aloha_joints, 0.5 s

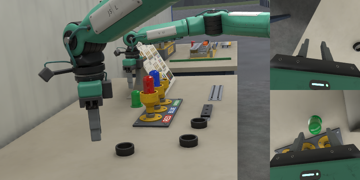R joints 95 40 -102 58 -81 84 -151, 753 -401 105, 0 1 -100, -22 -98 -1, 64. L joints -43 134 28 94 121 -67 45, 603 405 181, 0 1 -100, 36 -93 -1, 34. Torso joints 588. Base. Camera 297 1076 442, 29 -93 -23, -96 -28 -8
[-0.746, 2.338, 0.493, 1.645, 2.114, -1.175, 0.794, 0.31, 1.656, 0.694, -1.786, 1.004, -1.422, 1.464, -2.627, 0.58, 0.588, 0.000, 0.000, 0.000]

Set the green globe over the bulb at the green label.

[-0.747, 2.339, 0.493, 1.643, 2.115, -1.175, 0.793, 0.31, 1.626, 0.692, -1.788, 1.001, -1.431, 1.433, -2.628, 0.58, 0.588, 0.000, 0.000, 0.000]
